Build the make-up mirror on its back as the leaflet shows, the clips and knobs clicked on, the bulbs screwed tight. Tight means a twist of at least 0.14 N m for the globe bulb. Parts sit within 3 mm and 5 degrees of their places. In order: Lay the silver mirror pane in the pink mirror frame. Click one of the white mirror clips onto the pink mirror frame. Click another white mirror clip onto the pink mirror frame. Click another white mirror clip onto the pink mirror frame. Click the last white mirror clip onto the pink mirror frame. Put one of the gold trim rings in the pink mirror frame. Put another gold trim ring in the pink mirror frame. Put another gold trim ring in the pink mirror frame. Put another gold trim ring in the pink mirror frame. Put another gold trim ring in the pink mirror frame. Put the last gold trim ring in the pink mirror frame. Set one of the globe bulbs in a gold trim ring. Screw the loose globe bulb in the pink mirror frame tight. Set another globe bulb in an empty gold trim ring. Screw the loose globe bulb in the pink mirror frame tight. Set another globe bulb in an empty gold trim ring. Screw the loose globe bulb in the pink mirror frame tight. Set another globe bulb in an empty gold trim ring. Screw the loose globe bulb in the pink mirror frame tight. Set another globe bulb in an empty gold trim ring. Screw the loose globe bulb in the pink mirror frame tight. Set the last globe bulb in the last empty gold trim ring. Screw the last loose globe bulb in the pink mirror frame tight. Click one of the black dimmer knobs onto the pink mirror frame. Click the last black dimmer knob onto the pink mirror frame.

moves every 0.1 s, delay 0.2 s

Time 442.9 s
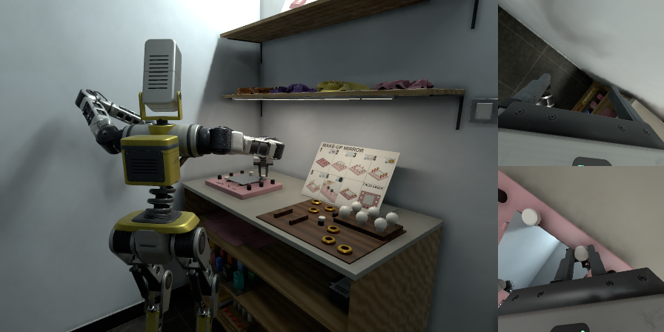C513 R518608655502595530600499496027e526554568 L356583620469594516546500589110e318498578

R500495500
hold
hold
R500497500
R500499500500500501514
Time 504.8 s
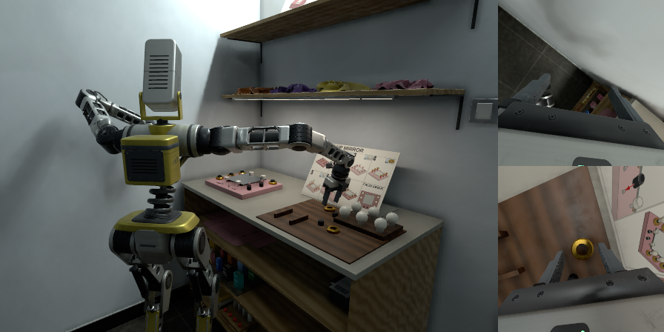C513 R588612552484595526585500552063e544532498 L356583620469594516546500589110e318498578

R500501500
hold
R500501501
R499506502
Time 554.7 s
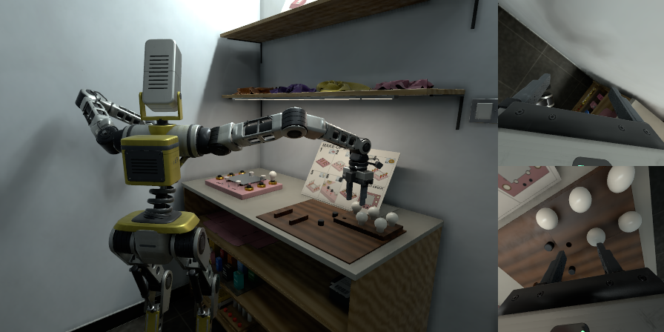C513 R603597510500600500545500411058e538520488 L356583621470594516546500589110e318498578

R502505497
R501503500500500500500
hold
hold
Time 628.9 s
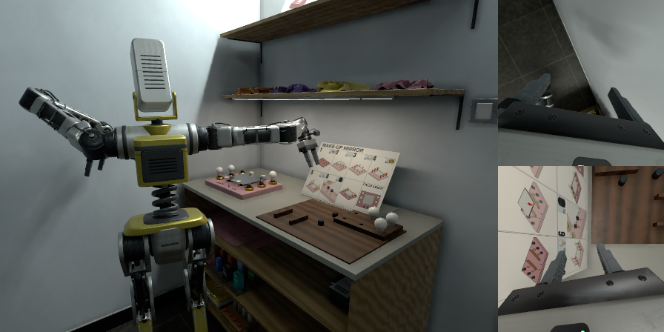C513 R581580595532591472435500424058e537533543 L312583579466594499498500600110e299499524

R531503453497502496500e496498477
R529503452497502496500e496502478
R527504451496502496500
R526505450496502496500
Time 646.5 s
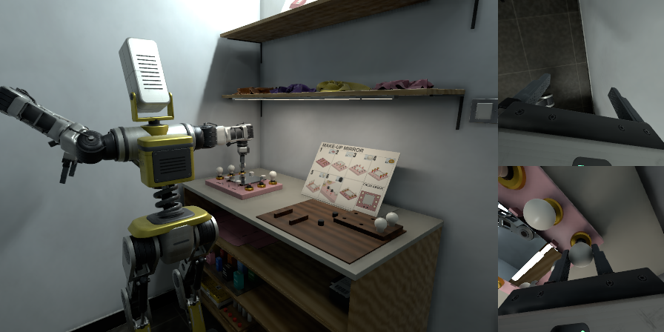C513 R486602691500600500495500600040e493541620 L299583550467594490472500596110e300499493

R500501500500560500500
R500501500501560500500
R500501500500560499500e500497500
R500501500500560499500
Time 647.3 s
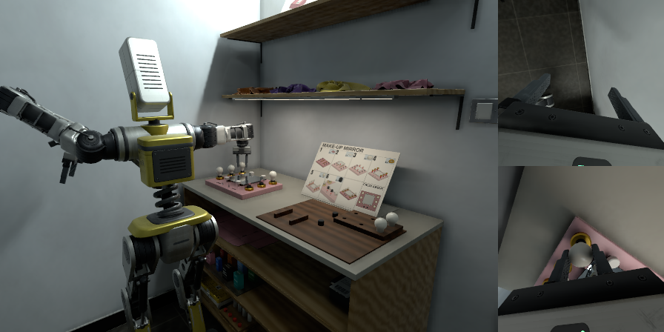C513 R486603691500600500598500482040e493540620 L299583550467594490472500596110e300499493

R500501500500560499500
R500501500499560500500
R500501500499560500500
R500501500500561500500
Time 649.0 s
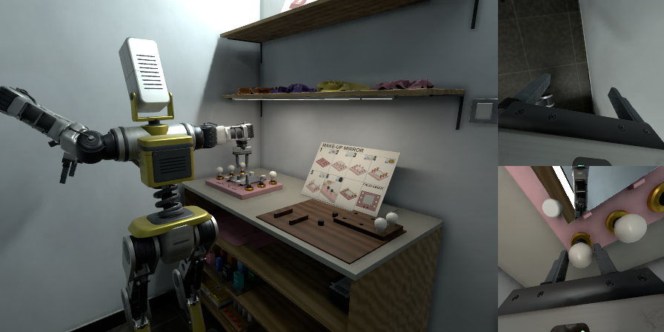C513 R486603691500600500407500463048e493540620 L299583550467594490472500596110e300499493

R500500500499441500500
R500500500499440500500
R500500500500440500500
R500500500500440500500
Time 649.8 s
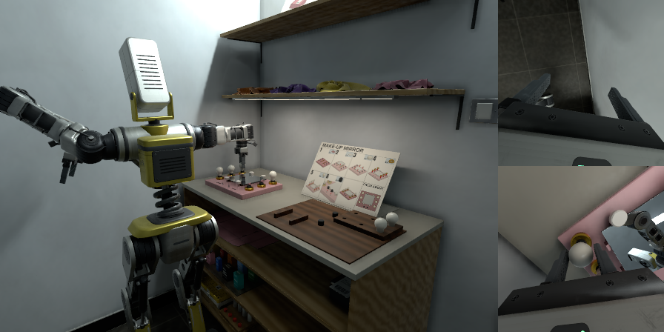C513 R486603691500600500539500408048e493541620 L299583550467594490472500596110e300499493

R499500500500440500500
R500500500500440500500
R501500500500440500500
R500500500500440500500
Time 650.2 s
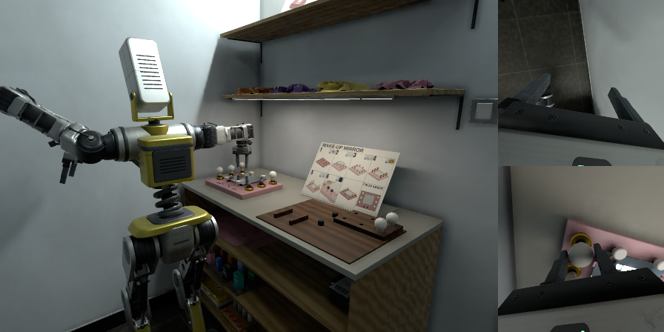C513 R486603691500600500596500474048e493540620 L299583550467594490472500596110e300499493

R500500500500440500500
R500500500499440500500
R500500500499440500500
R499500500500440500500e500497502
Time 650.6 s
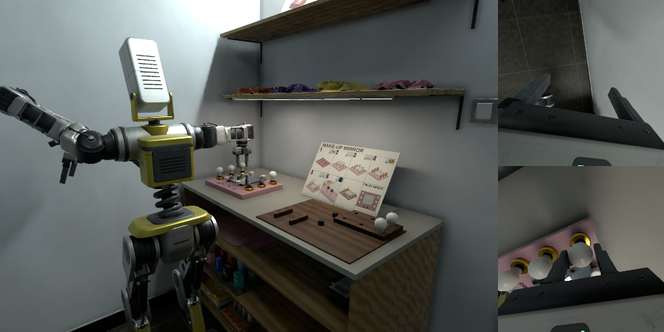C513 R486603691500600500587500550048e493541619 L299583550467594490472500596110e300499493

R500500500500440501500
R501500500500440501500
R500501500500440500500
R500500500500440500500
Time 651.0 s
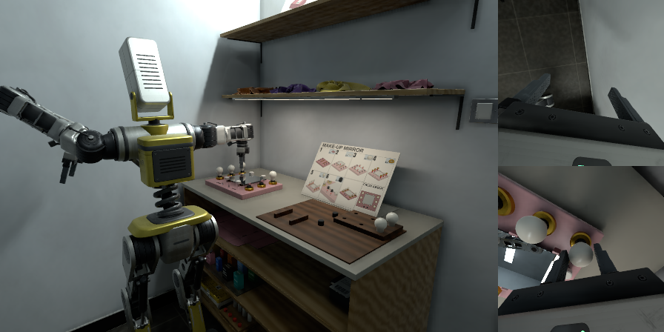C513 R486603691500600500504500600048e493540620 L299583550467594490472500596110e300499493

R500500500500440500500
R500500500500440500500
R500500500500440500500
R500500500500444500500
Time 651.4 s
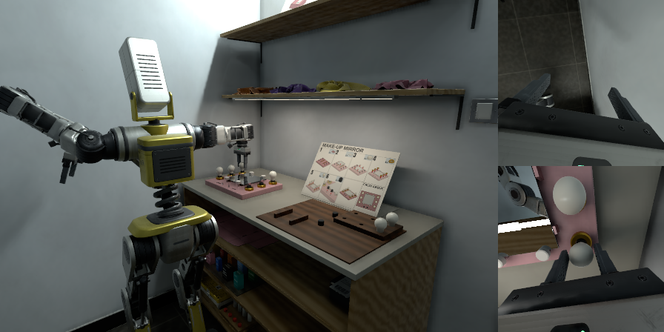C513 R486603691500600500425500566048e493541620 L299583550467594490472500596110e300499493

R500500500500463500500
R500500500500485500496
hold
R500500500500500500496
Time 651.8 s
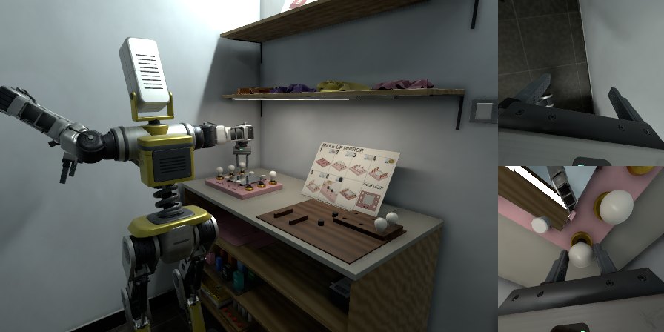C513 R486603691500600500400500505048e493541619 L299583550467594490472500596110e300499493

hold
R500500500500500500496
hold
R500500500500500500496
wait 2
R500500500500525500500
R500501500500550500500
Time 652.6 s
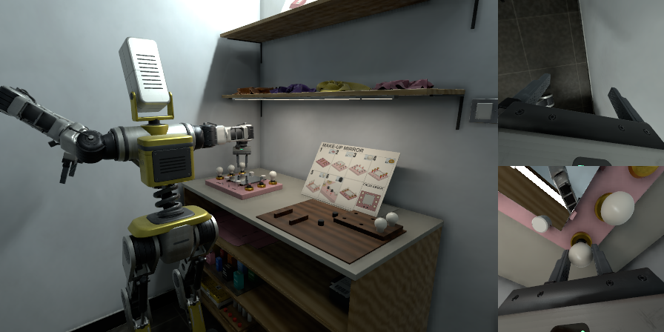C513 R486603691500600500400500504039e493541619 L299583550467594490472500596110e300499493

R500501500500559500500e499497502
R500501500500560500500
R500501500500560500500
R500501500500560500500
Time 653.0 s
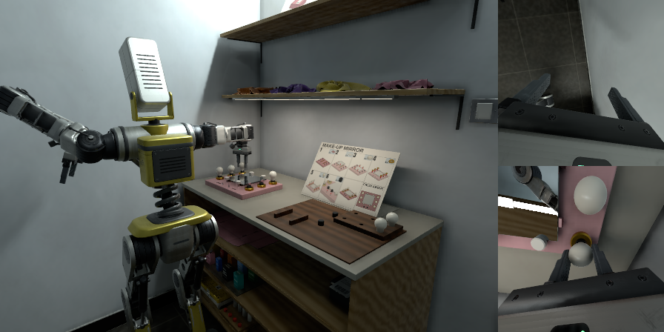C513 R486603691500600500419500558039e493541620 L299583550467594490472500596110e300498493

R500501500500560500500
R500501500500560500500
R500501500500560500500
R500501500500560500500
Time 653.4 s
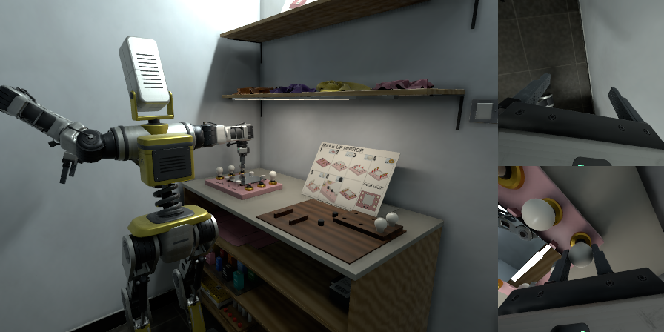C513 R486603691500600500495500600039e493541620 L299583550467594490472500596110e300498493

R500501500500560500500
R500501500500560500500
R500501500500560500500
R500501500500560500500e499497501 Le501500500
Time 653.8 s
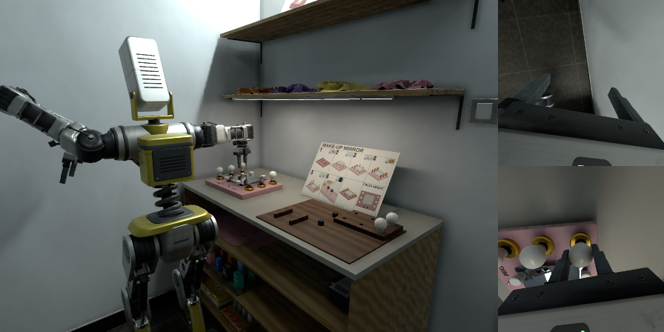C513 R486603691500600500575500566039e493541620 L299583550467594490472500596110e300498493

R500501500500561500500
R500501500500561500500
R500501500500560500500
R500501500500560500500
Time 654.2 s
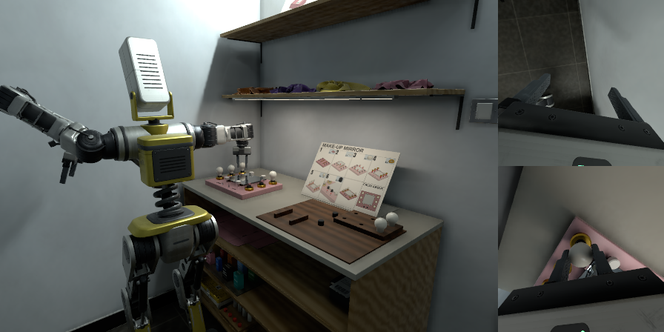C513 R486603691500600500598500482039e493540620 L299583550467594490472500596110e300498493

R500501500500560500500
R500501500500560500500
R500501500500560500500
R500501500500560500500
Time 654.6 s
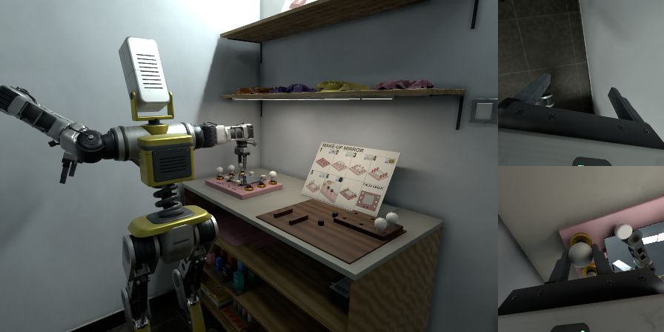C513 R486604691500600500547500412039e493541620 L299583550467594490472500596110e300498493

R500501500500560500500
R500501500500560500500
R500501500500560500500e498497501 Le501500500
R500501500500556500500
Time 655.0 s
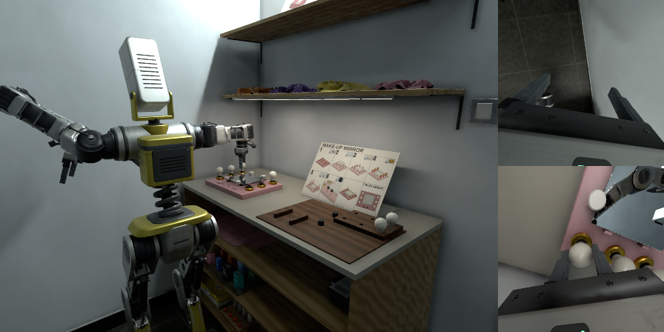C513 R486604691500600500461500408039e493541620 L299583550467594490472500596110e300498493

R500501500500537500500
R500501500499515500510
R500501500499504500509
hold
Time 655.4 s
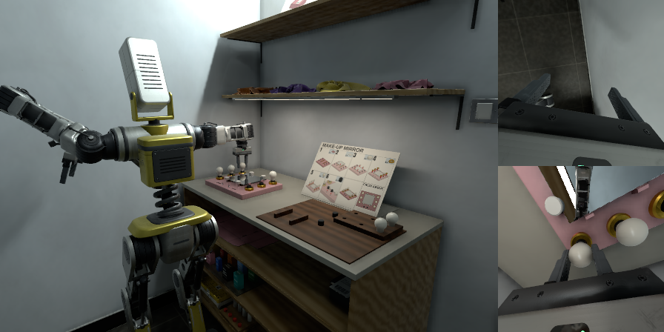C513 R486604691500600500409500460039e493540620 L299583550467594490472500596110e300498493

hold
hold
hold
R500499500501475500500
R500499500500450500500
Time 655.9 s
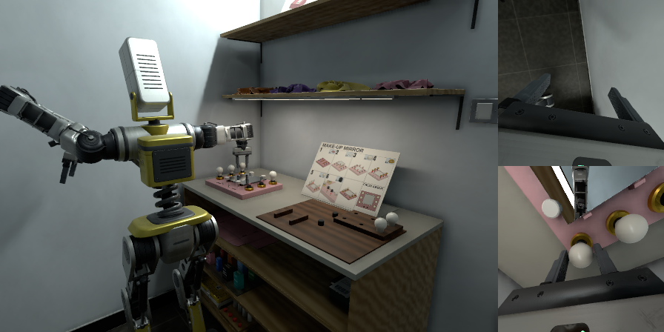C513 R486604691500600499407500463048e492540620 L299583550467594490472500596110e300498493

R501500500500441500500
R500500500500440500500
R500500500500440500500
R500500500500440500500
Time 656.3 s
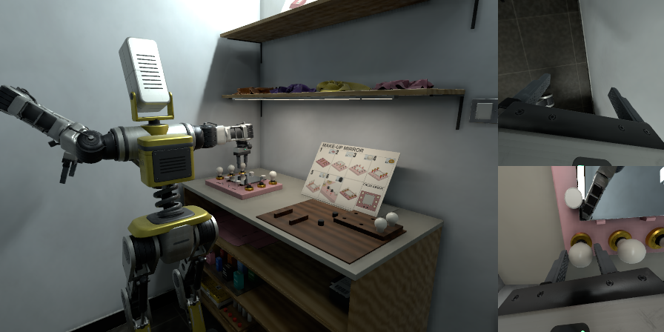C513 R486604691500600500443500418048e493540620 L299583550467594490472500596110e300498493

R500500501500440500500
R500500500500440500500
R500500500500440500500
R501500500500440500500
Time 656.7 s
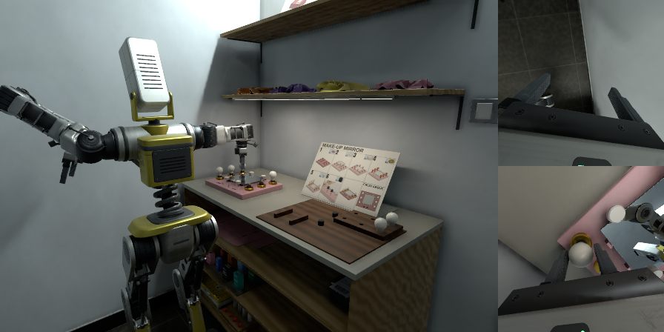C513 R486604691500600500529500404048e493541620 L299583550467594490472500596110e300498493

R500500500500440500500e500497502
R500500500500440500500
R500499500500440501500
R501500500500440500500
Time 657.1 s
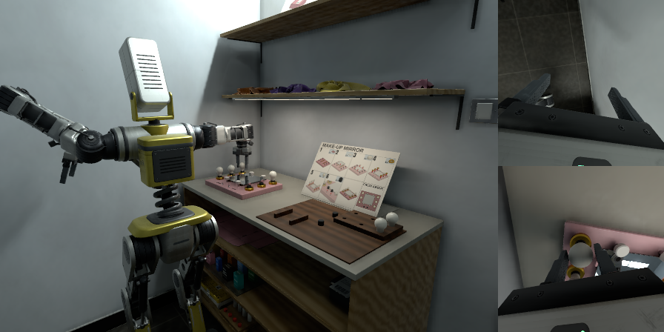C513 R486604691500600500593500463048e493541620 L299583550467594490472500596110e300498493

R500500500500440500500
R500500500500440500500
R500500500500440500500
R500500500500440500500
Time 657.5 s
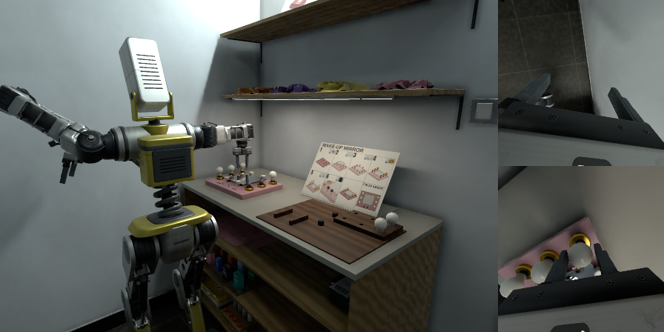C513 R486604691500600500587500549048e493541620 L299583550467594490472500596110e300498493

R500500500499440500500
R500500500499440500500
R500500500500440500500
R500500500500440500500
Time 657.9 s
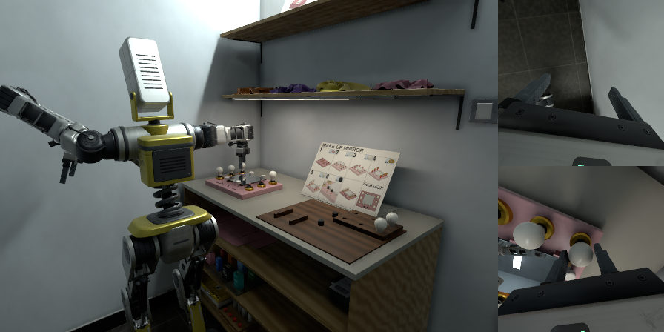C513 R486604691500600500516500599048e493541620 L299583550467594490472500596110e300498493

R500500500500440500500
R500500500500440500500e500497502
R500500500500440500500 Le499503499
R500500500500444500500
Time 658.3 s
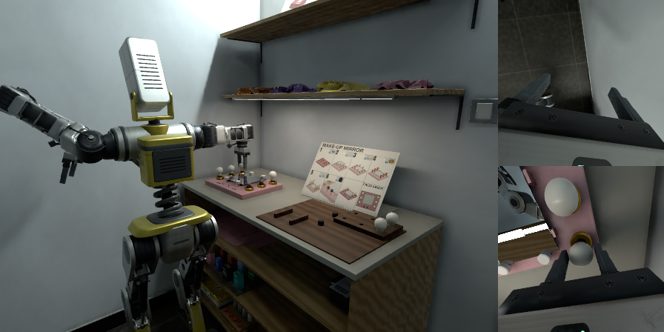C513 R486604691500600500432500574048e493541620 L299583550467594490472500596110e300498493

R500501500499463500500
R500500500499485500496
hold
R500500500500500500496
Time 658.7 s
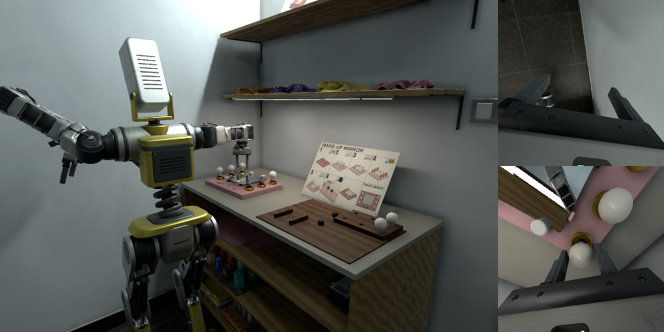C513 R486604691500600500400500507048e493541620 L299583550467594490472500596110e300499493

hold
R500500500500500500496
hold
R500500500500500500496
hold
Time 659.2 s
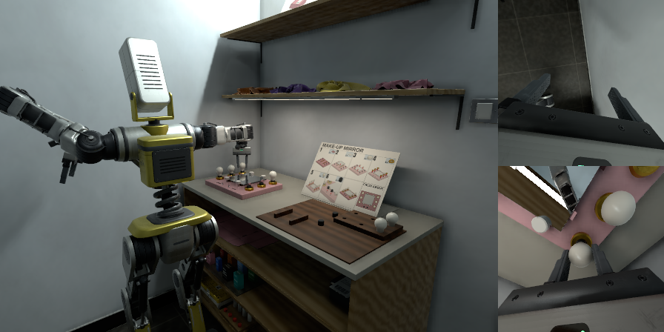C513 R486604691500600500400500504040e493541620 L299583550467594490472500596110e300499493

hold
R500500500500525500500
R500501500500550500500
R500501500501559500500
R500501500501560500500
R500501500500560500500e500496501
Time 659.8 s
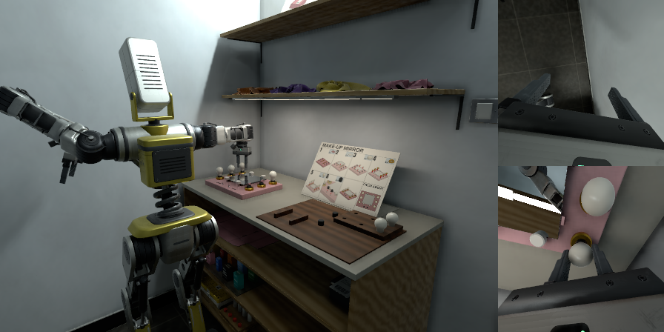C513 R486604691500600500413500549040e493541620 L299583550467594490472500596110e300499493

R500501500500560500500
R500501500500560500500
R500501500500560500500
R500501500500560500500
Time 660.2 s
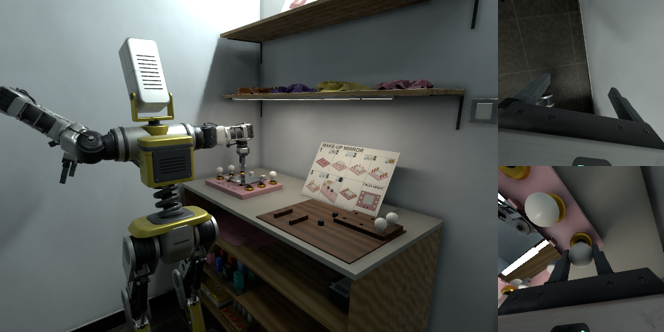C513 R486604691500600500484500599040e493540620 L299583550467594490472500596110e300499493

R500501500500560500500
R500501500500560500500
R500501500500560500500
R500501500500560499500
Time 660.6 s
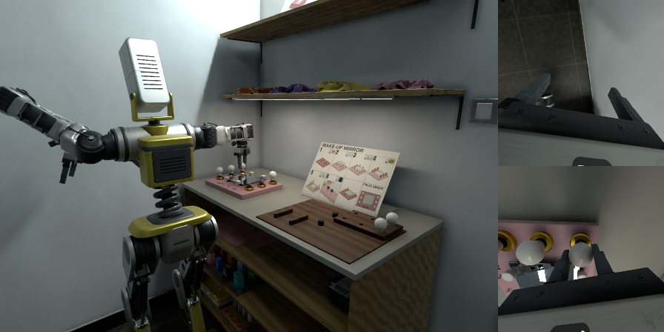C513 R486604691500600500567500574040e493541620 L299583550467594490472500596110e300499493

R500501500500560499500
R500501500500560500500
R500501500500561500500
R500501500500561499500
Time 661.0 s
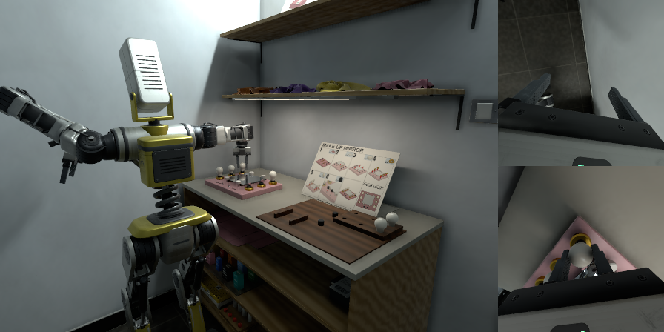C513 R486604691500600500600500494040e493541620 L299583550467594490472500596110e300499493

R500501500500560499500e500497500
R501501500500560499500
R501501500500560500500
R501501500500560500500
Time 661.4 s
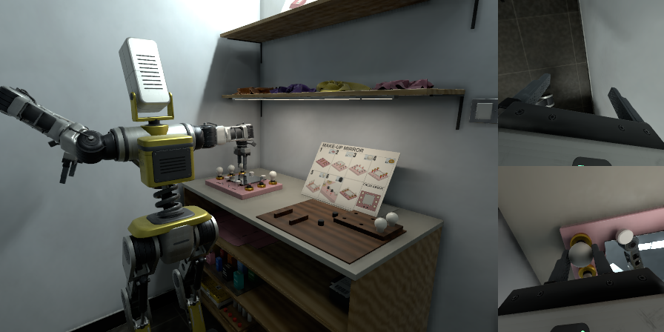C513 R486604691500600500557500418040e493541620 L299583550467594490472500596110e300499493

R500501500499560500500
R500501500500560500500
R500501500500560499500
R501501500499560500500
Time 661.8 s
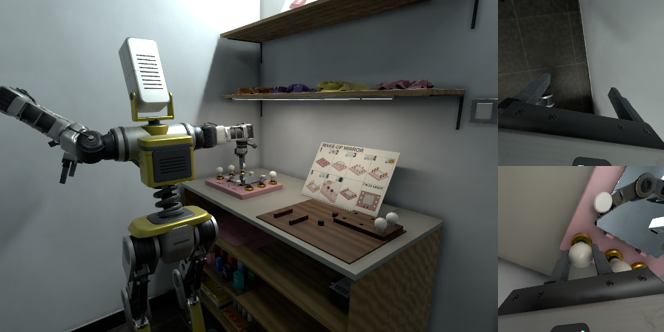C513 R486604691500600500471500404040e493541620 L299583550467594490472500596110e300499493

R500501500500557500500
R500501500500537500500
R500501500500515500510
R500501500500504500508
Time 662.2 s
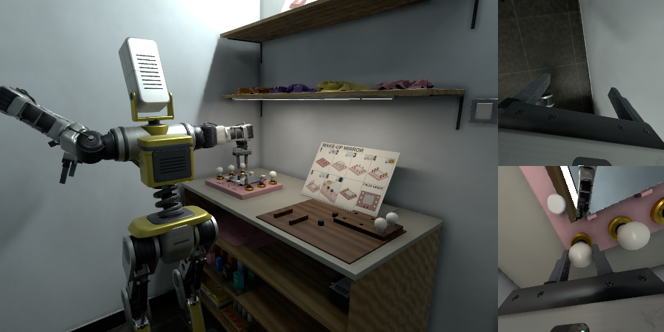C513 R486604691500600500410500457040e493541620 L299583550467594490472500596110e300499493

hold
hold
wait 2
R500499500500475500500
R500499500500450500500e501496499
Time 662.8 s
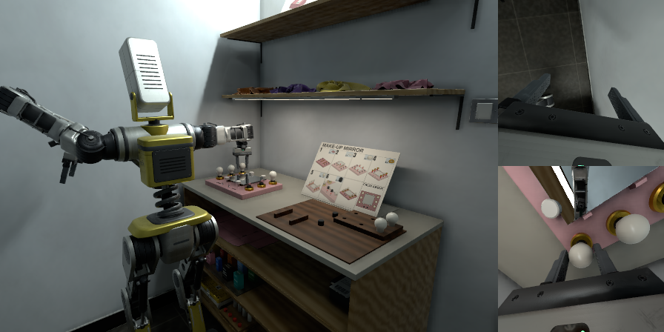C513 R486605691500600500407500463048e493541620 L299583550467594490472500596110e300499493

R500499500500440500500
R500499500500440500500
R500500500500440500500
R501501500500440500500
